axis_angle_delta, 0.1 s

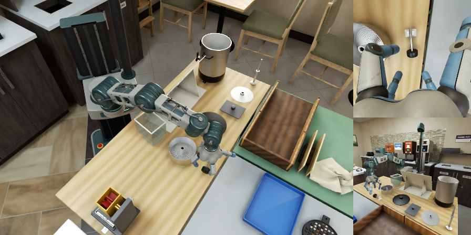R 615 384 868, -5 5 -100, 99 -14 -5, 88, tips 0 -54 158, 126 0 136, 0 53 157, -54 0 158. Base. Camera 1052 59 1862, -58 22 -78, 34 94 1

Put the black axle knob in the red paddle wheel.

position: -0.3 2.1 -0.7; rotation: -0.02 0.00 1.00 1.9; gripper: 8.8; thumb: 0.0 0.0 0.0; index: 0.0 0.0 0.0; middle: 0.0 0.0 0.0; ring: 0.0 0.0 0.0
base: 0.0 0.0 0.0
